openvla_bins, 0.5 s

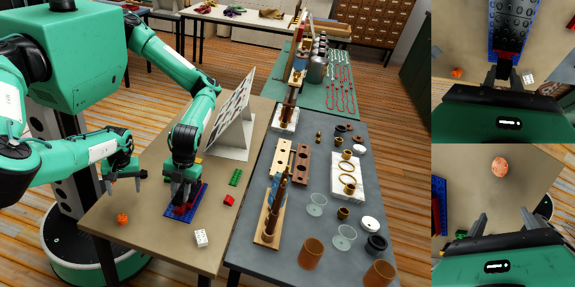R -306 155 936, -8 81 59, -97 8 -24, 77. L -115 168 894, -14 89 43, 95 24 -21, 30. Base. Camera 1475, 8 -80 -59

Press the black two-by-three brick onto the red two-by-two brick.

128 128 128 128 128 128 179 129 128 129 128 128 128 48 128 128 128
